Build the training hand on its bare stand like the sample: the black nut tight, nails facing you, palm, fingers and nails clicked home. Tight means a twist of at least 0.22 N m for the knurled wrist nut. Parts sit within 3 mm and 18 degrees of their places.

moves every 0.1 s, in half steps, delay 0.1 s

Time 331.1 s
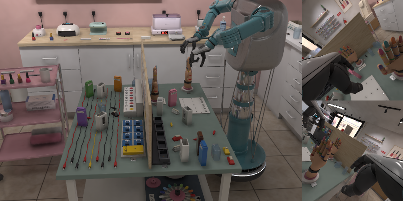C527 R568679794474589463418459461058t515510624i521583625m504583625e632614879 L572670709494600501600506508032t515485624i515421626m506457573e603607639

L509488444
L506492460498502496500
L503496479
L501500493
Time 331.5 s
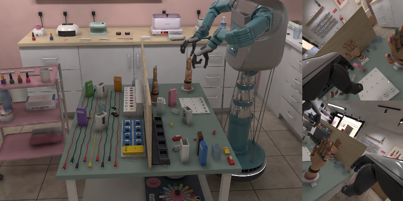C527 R568679794474589463418459461058t515510624i521583625m504583625e632614879 L574668696500600500600500505032t515486624i515421626m506457574e615603627

hold
hold
L500500500
hold
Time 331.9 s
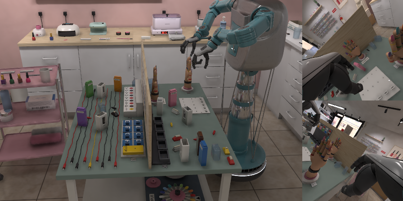C527 R568679794474589463418459461058t515510624i521583625m504583625e632614879 L575668695501600499600500504032t515486624i515421626m506457574e616602627

hold
hold
hold
hold
